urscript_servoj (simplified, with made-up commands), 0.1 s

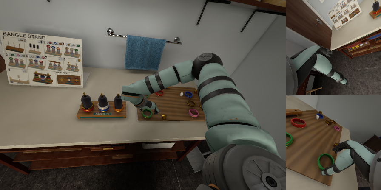R joints 103 70 -111 110 -136 118 -26, 458 -367 48, 20 -19 -96, -63 -77 2, 69, tips 13 -1 105, 17 80 105, 4 80 106. L joints -24 84 79 131 134 -112 69, 337 400 306, 0 0 -100, -100 0 0, 81, tips 13 10 103, 18 -89 104, 3 -90 105. Torso joints 160. Base. Head -37 31. Camera 189 -53 520, 55 -51 -66, -58 -80 14
right: servoj([1.7930, 1.2289, -1.9309, 1.9191, -2.3781, 2.0635, -0.4468])
right: rq_move(38)
right: set_thumb([0.013, -0.001, 0.105])
right: set_index([0.017, 0.080, 0.105])
right: set_middle([0.004, 0.080, 0.106])
left: servoj([-0.4199, 1.4622, 1.3874, 2.2892, 2.3442, -1.9592, 1.2041])
left: rq_move(0)
left: set_thumb([0.013, 0.010, 0.103])
left: set_index([0.018, -0.089, 0.104])
left: set_middle([0.003, -0.090, 0.105])
set_torso([0.160])
set_base([0.000, 0.000, 0.0000])
set_head([-0.6418, 0.5404])

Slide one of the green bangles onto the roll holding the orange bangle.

right: servoj([1.7707, 1.2176, -1.9281, 1.9028, -2.3818, 2.0466, -0.4372])
right: rq_move(36)
right: set_middle([0.004, 0.081, 0.105])
set_base([0.000, 0.000, 0.0001])
set_head([-0.6403, 0.5410])
